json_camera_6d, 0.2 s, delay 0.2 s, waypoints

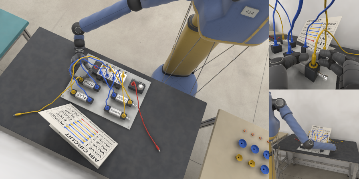R -363 -71 1230, 9 97 -22, -99 6 -16, 28, tips 0 -26 159, 15 24 160, -15 24 160. Base. Camera 1251, 10 -32 -94
{"arm": {"position": [-0.363, -0.071, 1.230], "rotation": [0.146, -0.232, -0.962, -0.985, 0.055, -0.163], "gripper": 0.028, "thumb": [0.000, -0.026, 0.159], "index": [0.015, 0.024, 0.160], "middle": [-0.015, 0.024, 0.160]}, "base": [0.000, 0.000, 0.000]}

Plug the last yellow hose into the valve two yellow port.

{"arm": {"position": [-0.362, -0.072, 1.230], "rotation": [0.143, -0.234, -0.962, -0.986, 0.056, -0.160], "gripper": 0.028, "thumb": [0.000, -0.027, 0.159], "index": [0.015, 0.025, 0.160], "middle": [-0.015, 0.025, 0.160]}, "base": [0.000, 0.001, 0.000]}
